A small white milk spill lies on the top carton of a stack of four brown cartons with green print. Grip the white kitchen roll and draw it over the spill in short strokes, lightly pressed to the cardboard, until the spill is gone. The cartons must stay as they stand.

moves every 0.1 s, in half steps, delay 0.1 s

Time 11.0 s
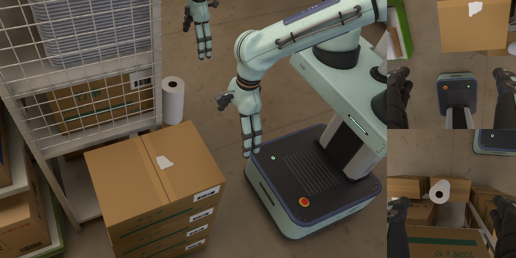C551 R514694519500600500541500409152t500408677i515590678m485590678e580570543 L543683401500600500459500591152t500592677i515409678m485409678e621572400

hold
R501508502498500508500 L504500493
R500518506494502517500 L509500482
R501530511491504527500 L514498469
R500540515490504531500 L519500459
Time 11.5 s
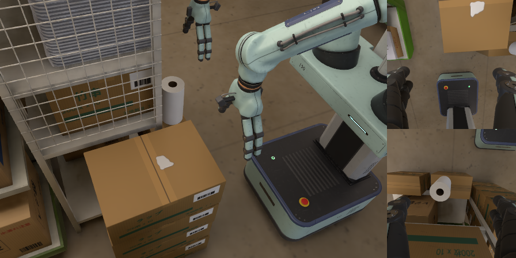C551 R513697520492600497540501409152t500408677i515590678m485590678e581569544 L544683398500600500459500591152t500592677i515409678m485409678e622571399

R501546513488502530500 L522500454
R499542512489502526500 L520500454
R499538510492502523500 L519500457
R500536508493502521500 L519500459
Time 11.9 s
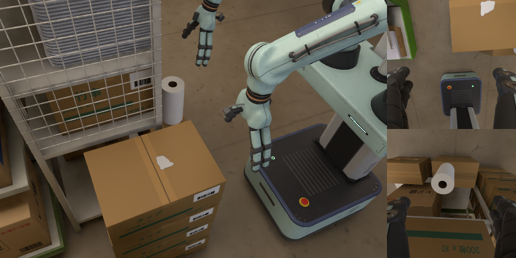C551 R513706523472595491538502408152t500408677i515590678m485590678e583568546 L548683389500600500459500591152t500592677i515409678m485409678e625570394

R502532507493502519500 L518500463
R502526507494502517500 L516500469
R499524506494502515500 L514500470
R498524508494502515500 L512498470
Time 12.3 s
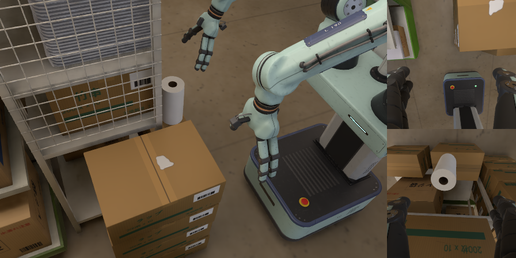C551 R513713524459590486536502407152t500408677i515590678m485590678e579569539 L552683381500600500459500591152t500592677i515409678m485409678e628568390

R498528510494502517500e468524481 L515500467
R497538512492502523500e459540500 L519500457
R497546514491502527500e450556518 L524500448
R497550514491504529500e447570538 L526500445
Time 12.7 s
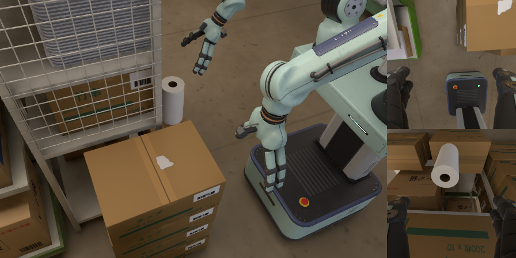C551 R512720526447583482535502406152t500408677i515590678m485590678e572575535 L555683373500600500459500591152t500592677i515409678m485409678e630568386

R495552511490504531500e448584557 L527498443
R495554511490504531500e450598566 L524500446
R493554513490504532500 L520500454
R489554510487502534500 L518500463
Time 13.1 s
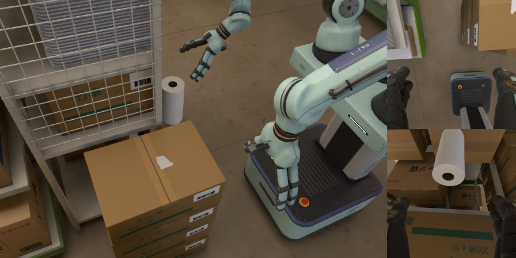C551 R510731528430568479531503405152t500408677i515590678m485590678e561591545 L561683361500600500459500591152t500592677i515409678m485409678e634567381

R486560507487502534500 L514500470
R483562504487504536500 L509500480
R481558501487504536500 L505500489
R482550499487504536500
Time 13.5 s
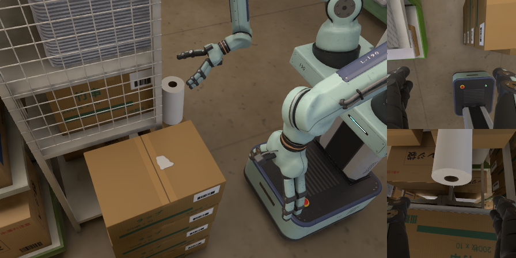C551 R506744530414544476528502404152t500408677i515590678m485590678e552626560 L563683355500600500459500591152t500592677i515409678m485409678e636567378

R482536497488504532500
R486526498489502526500
R492512498494500515500
R498504500497500505500
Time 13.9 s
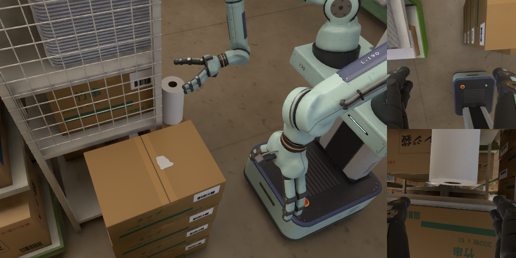C551 R503750530407527475526500403152t500408677i515590678m485590678e554644566 L563683355500600500459500591152t500592677i515409678m485409678e636567378

hold
hold
R491518496t500502500i500498500m500498500
R481538493t500505500i500495500m500495500
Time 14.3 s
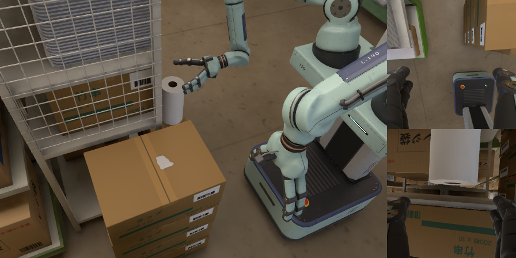C551 R502751529407526475526500403152t500409677i515590678m485590678e554647567 L563683355500600500459500591152t500592677i515409678m485409678e636567378

R471558491t500508500i500492500m500492500
R465568491t500510500i500490500m500490500
R461576490t500510500i500490500m500490500
R459578490t500509500i500489500m500489500
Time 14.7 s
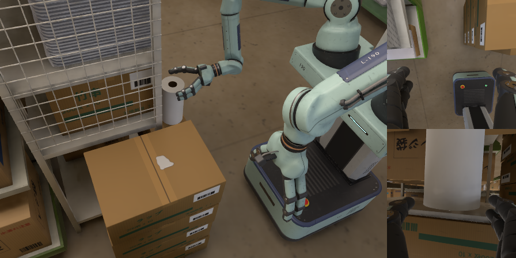C551 R496763528407525475526500404139t500418677i515580679m485580679e553656563 L563683355500600500459500591152t500592677i515409678m485409678e636567378

R462576488t500507499i500497499m500497499
R466572489t500506499i500497499m500497499
R471560493t500498500
R479546495t500500502i500494501m500494501
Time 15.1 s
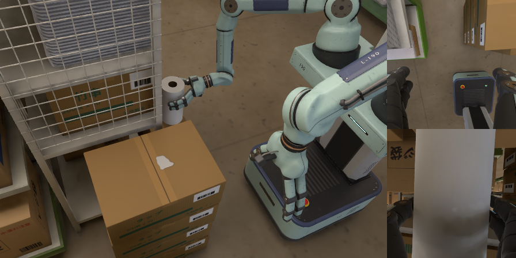C551 R487780525407525474526500404122t500427677i515572678m485572678e553675555 L563683355500600500459500591152t500592677i515409678m485409678e636567378

R484530496t500498500i500497500m500497500
R490520498t500504499
Rt500505500i500497500m500497500
R500502498t500501500i500501500m500501500
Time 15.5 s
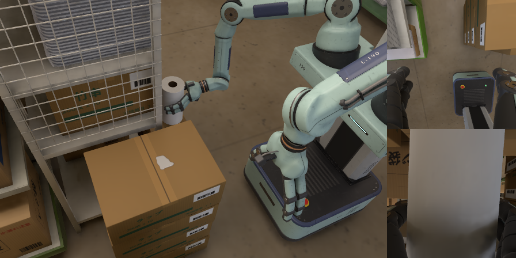C551 R485785525407526475526500403119t500428677i515569678m485569678e553679552 L563683355500600500459500591152t500592677i515409678m485409678e636567378

Rt500501500
R500500500
Ri500498500m500498500
Rt500504500i500494500m500494500
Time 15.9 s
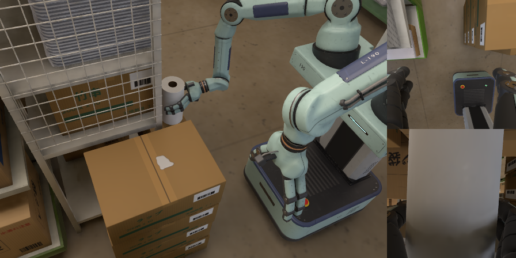C551 R485785525407526475526500403117t500429677i515569678m485569678e553679552 L563683355500600500459500591152t500592677i515409678m485409678e636567378

Rt500507500i500491500m500491500
Rt500510500i500489500m500489500
Rt500509500i500489500m500489500
Rt500507500i500489500m500489500
